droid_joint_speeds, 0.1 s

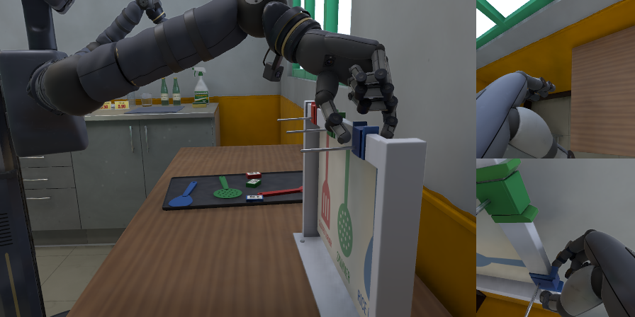R joints 136 88 -114 57 50 -62 -19, 381 -885 299, -25 -61 -75, 91 -42 4, 20, tips 15 22 124, 16 71 125, 6 43 74, -10 40 64, -22 40 58. L joints 120 56 -77 93 87 -98 36, 527 308 438, 0 0 -100, -100 0 0, 96, tips 15 12 123, 21 -106 124, 4 -106 125, -13 -107 122, -28 -104 102. Torso joints 640. Base. Camera 59 -1209 377, 42 87 -24, 90 -44 -3

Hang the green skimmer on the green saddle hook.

[0.02, -0.04, 0.04, -0.03, 0.00, -0.04, -0.04, 0.79, 0.000, 0.000, 0.000, 0.000, 0.000, 0.000, 0.000, 0.000, 0.000, 0.000, 0.000, 0.010, 0.000, 0.000, 0.000, 0.00, 0.00, 0.00, 0.00, 0.00, 0.00, 0.00, 0.00, 0.000, 0.000, 0.000, 0.000, 0.000, 0.000, 0.000, 0.000, 0.000, 0.000, 0.000, 0.000, 0.000, 0.000, 0.000, 0.000, 0.000, 0.000, 0.00]
